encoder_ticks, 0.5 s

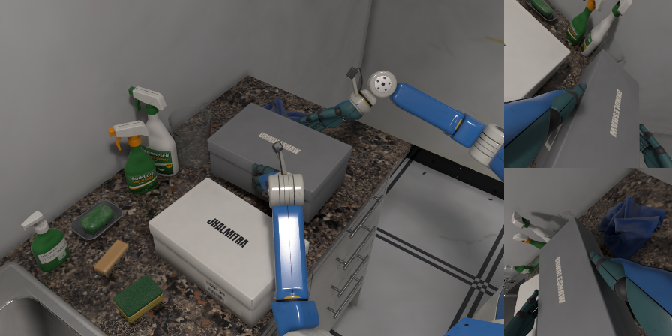R joints 42 59 -18 80 103 -70 75, 658 -251 1074, -2 97 -23, 71 -15 -69, 30, tips 56 104 74, 27 143 97, 5 153 102. L joints 55 16 -28 87 49 -70 118, 656 -127 1073, 6 -97 -25, -69 -22 69, 30, tips 56 -104 74, 27 -144 96, 4 -154 101. Torso joints 605. Base. Camera 166 702 1972, 43 -59 -69, -81 -59 0
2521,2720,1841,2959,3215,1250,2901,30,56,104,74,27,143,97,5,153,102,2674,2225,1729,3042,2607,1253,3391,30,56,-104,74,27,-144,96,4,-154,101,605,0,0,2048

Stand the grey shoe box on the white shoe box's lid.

2588,2742,1838,2951,3252,1207,2935,15,56,103,74,27,137,103,6,148,107,2739,2226,1764,3037,2648,1205,3398,15,56,-104,74,27,-138,102,6,-148,108,604,0,0,2048
